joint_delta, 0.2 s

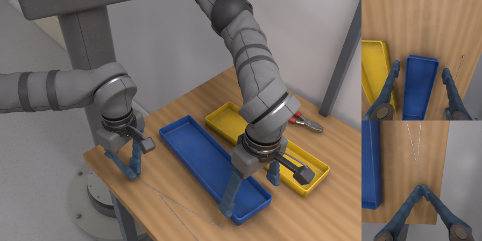R joints 69 20 -86 93 99 -103 76, 511 -20 18, 6 3 -100, 49 -87 0, 0. L joints 65 12 -48 47 88 -120 74, 695 189 54, 0 0 -100, 19 -98 0, 120. Camera 1024 -98 691, -66 26 -71, 39 92 -2

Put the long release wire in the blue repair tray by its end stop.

R492504497508489506500500 L534532520541582392562500
